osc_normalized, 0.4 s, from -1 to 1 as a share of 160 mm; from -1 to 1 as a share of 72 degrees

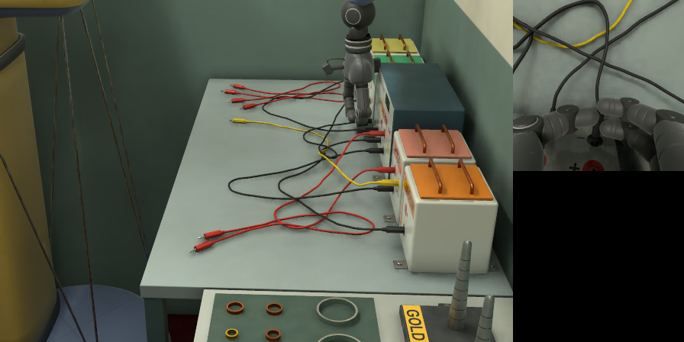R 772 -46 31, 7 1 -100, -11 99 0, 0, tips 0 -11 159, 15 8 159, -15 13 161. Base. Camera 605 -1704 682, -4 90 -43, 100 5 0

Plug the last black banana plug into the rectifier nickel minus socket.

[0.061, 0.001, 0.016, 0.000, 0.000, 0.000, 1.00, 0.000, 0.031, -0.032, 0.000, -0.029, -0.025, 0.000, -0.027, -0.025, 0.000, 0.000, 0.000]
